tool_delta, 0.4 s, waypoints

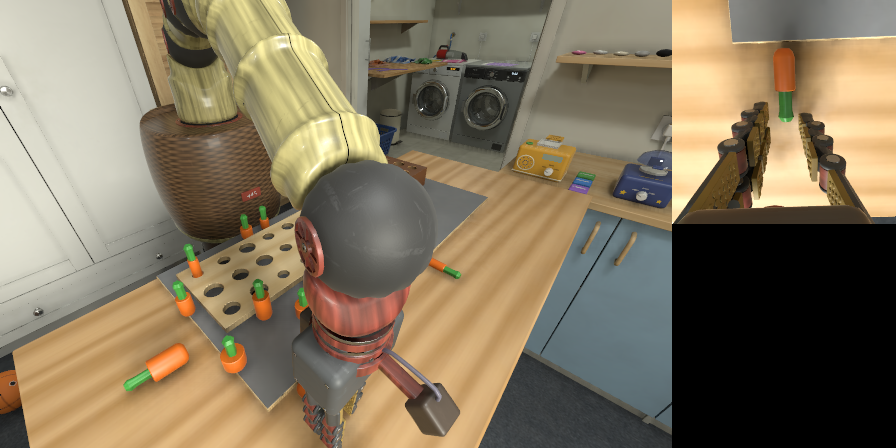R -4 380 172, -8 99 7, 68 0 74, 29. Camera 419, -1 55 83, 100 2 0

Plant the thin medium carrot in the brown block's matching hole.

R498500519500500500500
